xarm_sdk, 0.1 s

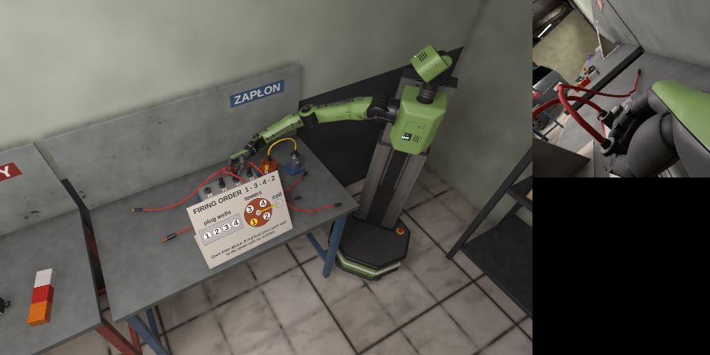R 446 -724 126, 89 34 -30, 34 -94 -4, 14, tips 18 32 124, 26 62 125, 8 62 124, -10 43 55. Base. Camera 1409 -131 1348, -61 -27 -75, -40 92 -1
arm.set_servo_cartesian([446.0, -724.2, 125.5, -172.3, -72.6, 12.8])
arm.set_gripper_position(128)
arm.move_thumb(18.0, 32.1, 124.0)
arm.move_index(26.0, 61.6, 125.0)
arm.move_middle(7.9, 61.5, 124.0)
arm.move_ring(-9.9, 43.2, 55.5)
base.move(0.0, 0.0, 0.0)

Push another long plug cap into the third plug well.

arm.set_servo_cartesian([444.6, -723.2, 119.8, -172.3, -72.6, 12.9])
arm.set_gripper_position(3)
arm.move_thumb(17.3, 67.2, 107.9)
arm.move_index(20.5, 40.7, 115.9)
arm.move_middle(6.1, 48.3, 118.3)
arm.move_ring(-9.9, 43.2, 55.4)
